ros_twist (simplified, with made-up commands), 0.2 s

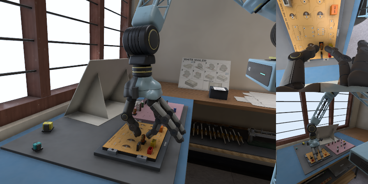R 504 310 75, -9 0 -100, -100 3 9, 16, tips 0 -21 175, 30 115 165, 0 18 178, -30 118 163. Base. Camera 346 827 330, 33 -92 -23, -94 -35 6

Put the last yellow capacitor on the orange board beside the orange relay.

twist: {linear: {x: -0.004, y: -0.096, z: 0.055}, angular: {x: -0.03, y: -0.03, z: -0.55}}
gripper: {position: 0.019}
thumb: {thumb_x: 0.000, thumb_y: -0.008, thumb_z: 0.005}
index: {index_x: 0.000, index_y: 0.029, index_z: -0.028}
middle: {middle_x: 0.000, middle_y: 0.015, middle_z: 0.000}
ring: {ring_x: 0.000, ring_y: 0.021, ring_z: -0.018}
cmd_vel: {linear: {x: 0.000, y: 0.000}, angular: {z: 0.00}}
